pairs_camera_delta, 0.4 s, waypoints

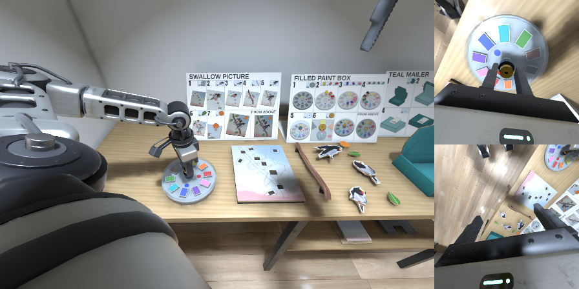R 231 -101 173, 0 75 66, -72 -46 52, 110. L -102 83 574, 0 76 65, -48 -57 66, 35. Base. Head 44 41. Camera 512, 0 -75 -66

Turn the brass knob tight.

R: position x=+0 y=+0 z=+0 | L: position x=+1 y=-2 z=-1 rotation rx=+0.0 ry=-31.2 rz=-27.1 | base forward=+0 left=+0 turn_left=+0.0 | head pan=-0.1 tilt=+0.0
